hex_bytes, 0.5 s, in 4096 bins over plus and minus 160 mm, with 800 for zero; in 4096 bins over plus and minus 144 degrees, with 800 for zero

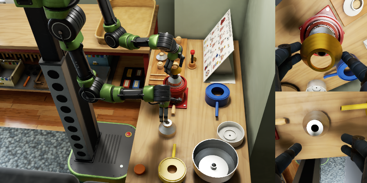R 30 1277 1072, 0 100 0, -16 0 -99, 71, tips 0 -45 145, 12 44 146, -12 44 146. L 101 1213 1334, -1 100 -1, 75 1 66, 70, tips 0 45 146, 12 -43 147, -12 -43 147. Base. Camera 2190, -6 72 70, 100 9 0

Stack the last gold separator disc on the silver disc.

8008008008008008006E48008008008008008008008008007F48109138008087FF8F0800800800800800800800800800800800800
